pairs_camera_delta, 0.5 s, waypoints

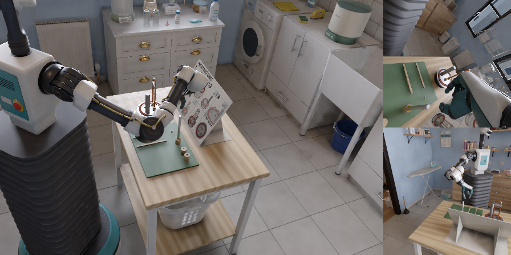R -67 -108 1636, 0 64 77, -83 -43 36, 14, tips 15 26 125, 15 67 126, 6 44 75, -10 40 66, -21 39 60. Base. Camera 1233, 9 -75 -65

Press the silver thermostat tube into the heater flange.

position x=+13 y=+34 z=-10 rotation rx=+3.9 ry=-2.4 rz=-5.8 grip=+1 thumb thumb_x=+0 thumb_y=+0 thumb_z=+0 index index_x=+0 index_y=+0 index_z=+0 middle middle_x=+0 middle_y=+0 middle_z=+0 little little_x=+0 little_y=+0 little_z=+0 | base forward=+0 left=+0 turn_left=+0.1
